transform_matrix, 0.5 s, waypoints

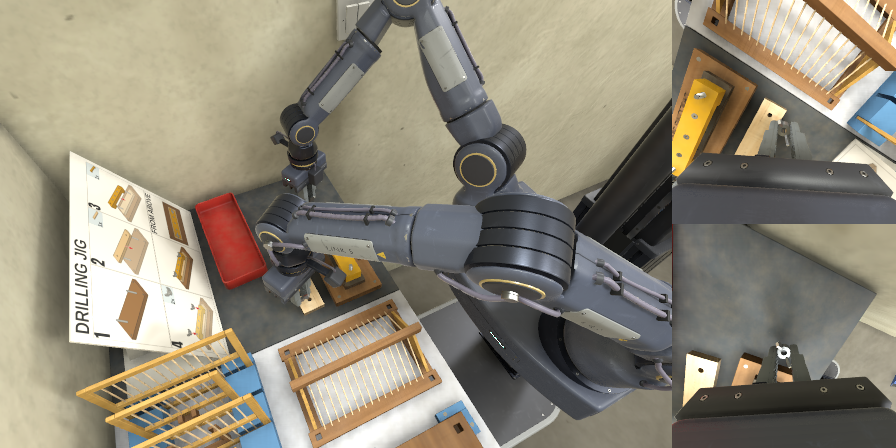R 367 -447 833, 0 1 -100, -88 -47 0, 17. L 492 -167 883, -1 0 -100, 89 46 0, 17. Base. Camera 562 177 1530, -25 -57 -78, -91 42 -2
right matrix: 0.468 -0.884 -0.004 0.367 -0.884 -0.468 0.005 -0.447 -0.006 0.001 -1.000 0.833; gripper: 0.017
left matrix: -0.464 0.886 -0.007 0.492 0.886 0.464 0.003 -0.167 0.006 -0.005 -1.000 0.883; gripper: 0.017
base: 0.000 0.000 0.000

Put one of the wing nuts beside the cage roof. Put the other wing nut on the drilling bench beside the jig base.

right matrix: 0.468 -0.884 -0.002 0.366 -0.884 -0.468 0.000 -0.446 -0.001 0.001 -1.000 0.814; gripper: 0.000
left matrix: -0.464 0.886 0.004 0.537 0.886 0.464 0.001 -0.157 -0.001 0.004 -1.000 0.824; gripper: 0.000
base: 0.000 0.000 0.001
